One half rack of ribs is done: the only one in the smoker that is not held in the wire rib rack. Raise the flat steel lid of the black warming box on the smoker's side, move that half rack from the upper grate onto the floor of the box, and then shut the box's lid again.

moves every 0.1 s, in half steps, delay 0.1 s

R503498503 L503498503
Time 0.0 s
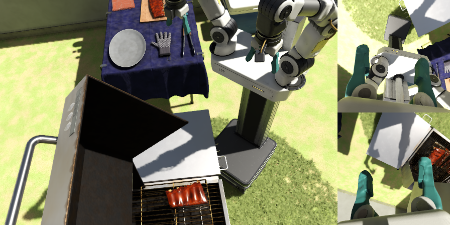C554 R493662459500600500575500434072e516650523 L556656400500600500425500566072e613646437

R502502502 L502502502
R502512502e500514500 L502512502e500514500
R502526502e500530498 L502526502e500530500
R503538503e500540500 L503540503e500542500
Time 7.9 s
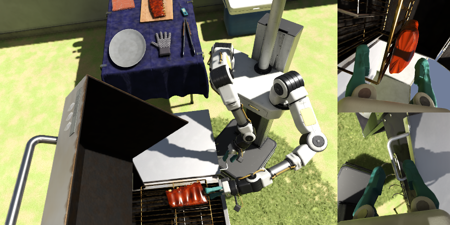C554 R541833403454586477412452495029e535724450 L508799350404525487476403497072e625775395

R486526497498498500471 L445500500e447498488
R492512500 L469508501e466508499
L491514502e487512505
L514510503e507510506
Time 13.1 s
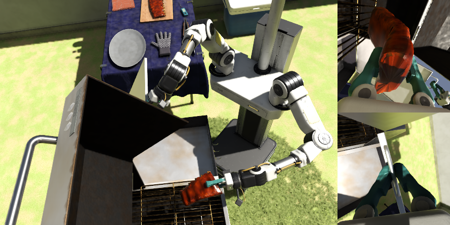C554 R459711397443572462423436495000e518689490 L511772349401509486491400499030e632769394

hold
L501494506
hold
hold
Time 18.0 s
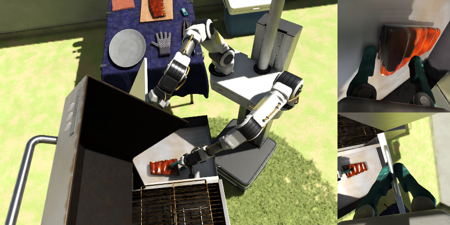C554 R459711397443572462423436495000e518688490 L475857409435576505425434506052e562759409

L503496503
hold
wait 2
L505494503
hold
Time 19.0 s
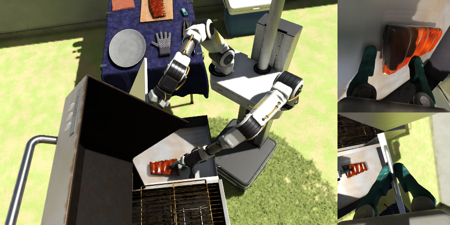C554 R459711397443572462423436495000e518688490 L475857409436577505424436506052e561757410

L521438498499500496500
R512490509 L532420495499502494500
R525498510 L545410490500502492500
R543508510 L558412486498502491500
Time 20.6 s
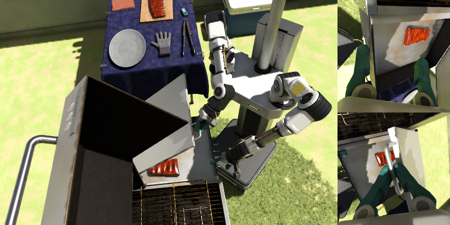C554 R507750400446578467419442495000e531684492 L531808387450586506414450510071e614711397

hold
hold
hold
R512500503 L509496498
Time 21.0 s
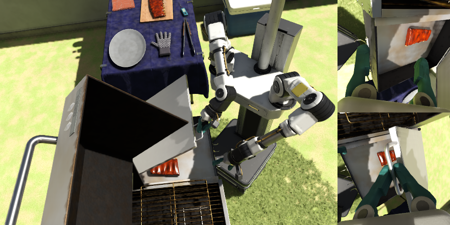C554 R507750400447578467418443495000e531683492 L531808386450587506414450510071e614711397

R522512503498500500500 L521492490498502500500
R542542503498500498500 L549482474498502498500
R561570503501500496500 L577472460
R569588505503502497500 L586468454500502498500e582506518
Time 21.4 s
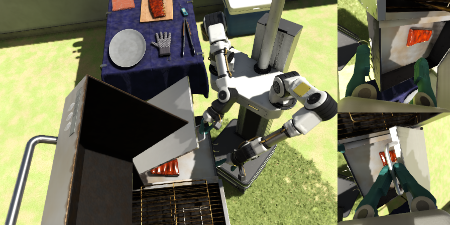C554 R511755401448579467418443495000e531684490 L536806384451587506414451511071e620711398

R567592505503502497500 L578472454501502496500e567506519
R560594505501500494500 L557478464e548506515
R556596504501500494500 L540484476
R550600505501500494500 L521492490
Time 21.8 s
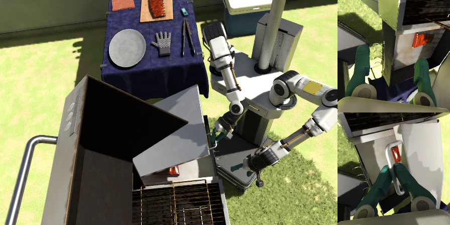C554 R524776401449580470417445495000e530690479 L552801374453588506413452512071e635712401

R546600506503502495500 L506496499
R539600507503502495500
R536602506501500494500 L500498502
R531604507501500494500
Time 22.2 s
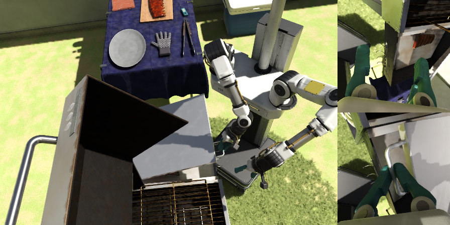C554 R533799402451583473415448495000e530701465 L554800373453588507413452512071e637712402

R525602508503502495500
R521600507503502495500
R515590507501500494500
R511566507501500496500
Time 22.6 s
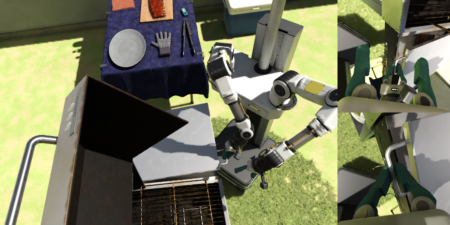C554 R538822402453585475413450495000e532716454 L554800373453588507413453512071e637712402

R507544506
R505524507500500498500
R505512507500500498500
R505506507
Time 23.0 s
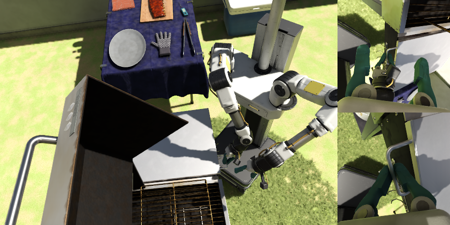C554 R539834402454586475412452495000e533725450 L554800373453588507413453512071e637712402

R503502507
R503500507
R503504505500500500524
hold
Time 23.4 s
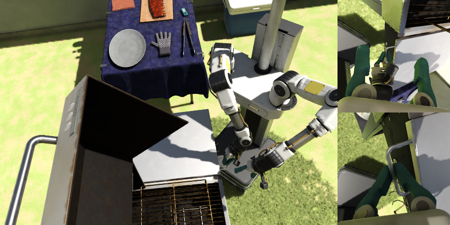C554 R539837402455586476412452495000e534728449 L554800373453588507413452511071e637712402

R503498505
hold
hold
hold
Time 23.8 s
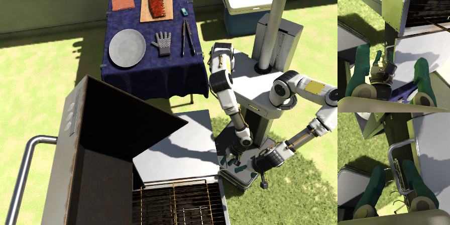C554 R540837402455586475412452495030e534728449 L554800373453588507413452512071e637712402

hold
hold
hold
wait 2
L498498502
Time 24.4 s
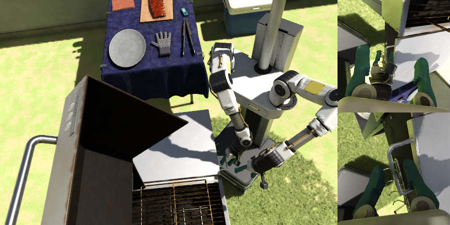C554 R540837402455586476412452495030e534728449 L554800373453588507413452512071e637712402

L498500502
hold
hold
hold
R505486507
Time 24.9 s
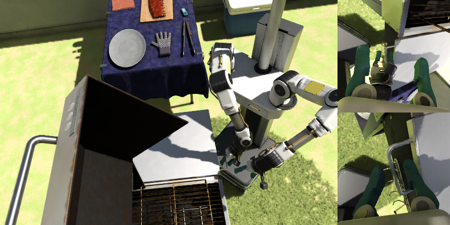C554 R539837402455586476412452495030e534728449 L554800373453588507413452511071e637713402

R514470511500500500504
R525450516
R533436520500500500531
R536430522
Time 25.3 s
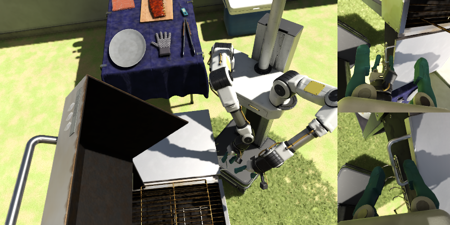C554 R542831404455586476412452495030e534723451 L554800373453588507413452512071e637713402

R536430522500500500540
R529444517
R518462512
R509482506
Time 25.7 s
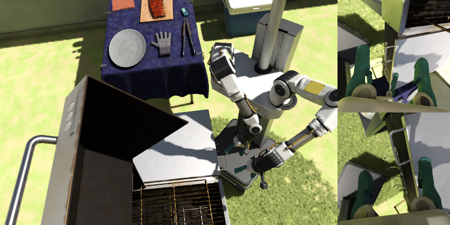C554 R549818408455586475412452495072e536713455 L554800373453588507413452512071e637713402

R503494505
R502498502
hold
hold
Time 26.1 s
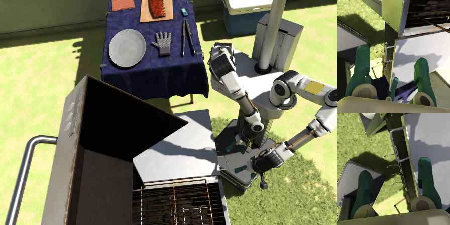C554 R551816408455586476412452495072e536711456 L554800372453588507413452512071e637713402

hold
hold
hold
hold
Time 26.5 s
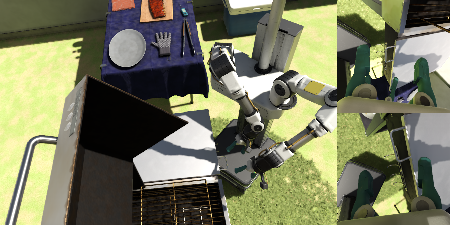C554 R551816408455586476412452495072e536711456 L554800373453588507413452512071e637713402

hold
hold
hold
hold
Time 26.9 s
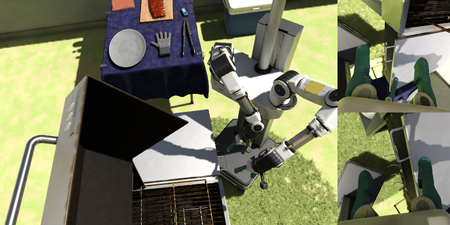C554 R551816408455586476412452495072e536711456 L554800373453588507413452512071e637713402

done
